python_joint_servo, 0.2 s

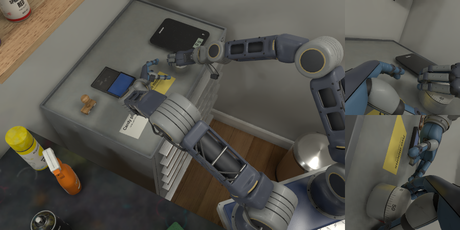R joints -3 48 30 83 22 1 -105, 844 167 44, 67 -7 -74, 12 99 2, 75, tips 12 -4 105, 18 83 105, 3 83 105, -11 83 102. L joints 40 53 16 87 88 53 -60, 822 253 48, 22 -91 -35, -97 -24 0, 79, tips 13 6 104, 20 -85 106, 5 -86 105, -8 -34 56. Torso joints 460. Camera 75 452 974, 50 -16 -85, -31 -95 0
right.servo_j([-0.060, 0.844, 0.527, 1.457, 0.376, 0.024, -1.831])
right.gripper.move(0.075)
right.move_thumb(0.012, -0.004, 0.105)
right.move_index(0.018, 0.083, 0.105)
right.move_middle(0.003, 0.083, 0.105)
right.move_ring(-0.011, 0.083, 0.102)
left.servo_j([0.690, 0.929, 0.276, 1.517, 1.538, 0.931, -1.053])
left.gripper.move(0.079)
left.move_thumb(0.013, 0.006, 0.104)
left.move_index(0.020, -0.085, 0.106)
left.move_middle(0.005, -0.086, 0.105)
left.move_ring(-0.008, -0.034, 0.056)
torso.move(0.460)

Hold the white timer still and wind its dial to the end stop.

right.servo_j([-0.149, 0.833, 0.376, 1.339, 0.435, 0.251, -1.714])
right.move_thumb(0.012, -0.005, 0.104)
right.move_ring(-0.011, 0.084, 0.102)
left.servo_j([0.689, 0.930, 0.276, 1.517, 1.539, 0.930, -1.053])
left.move_thumb(0.013, 0.007, 0.104)
left.move_ring(-0.008, -0.034, 0.055)
